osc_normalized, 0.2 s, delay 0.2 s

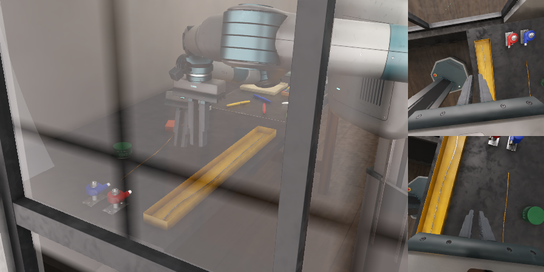R 386 -504 80, 20 19 -96, 67 -74 0, 16. L 438 -223 210, 0 0 -100, 59 -81 0, 16. Camera 836 731 654, -37 -85 -39, -92 39 1

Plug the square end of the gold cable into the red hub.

[0.289, 0.016, -0.008, 0.056, -0.065, 0.018, 0.74, 0.000, 0.000, 0.000, 0.000, 0.000, 0.000, 0.76]
